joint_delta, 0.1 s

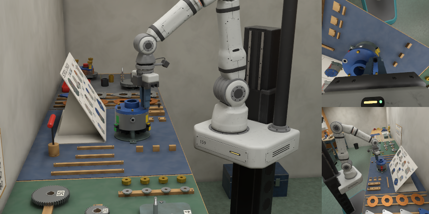R joints 25 1 127 0 52 164, 388 -150 134, 0 0 -100, 14 99 0, 12. Torso joints 439. Base. Camera 1477 1013 611, -68 -67 -29, -71 71 1

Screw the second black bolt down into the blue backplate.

R500500500500500500515 B500500500
